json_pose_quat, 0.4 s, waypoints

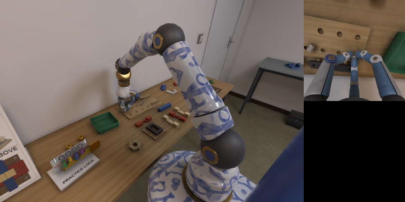R 593 -16 27, -1 0 -100, 30 96 0, 8, tips 0 -12 146, 10 5 147, -11 6 147. Base. Camera -22 335 529, 63 -56 -54, -64 -77 5
{"arm": {"position": [0.593, -0.016, 0.027], "rotation": [0.004, -0.150, -0.989, -0.001], "gripper": 0.008, "thumb": [0.000, -0.012, 0.146], "index": [0.010, 0.005, 0.147], "middle": [-0.011, 0.006, 0.147]}, "base": [0.000, 0.000, 0.000]}

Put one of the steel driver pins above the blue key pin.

{"arm": {"position": [0.593, -0.013, 0.050], "gripper": 0.000, "thumb": [0.000, -0.006, 0.143], "index": [0.003, 0.002, 0.141], "middle": [-0.002, 0.001, 0.141]}}
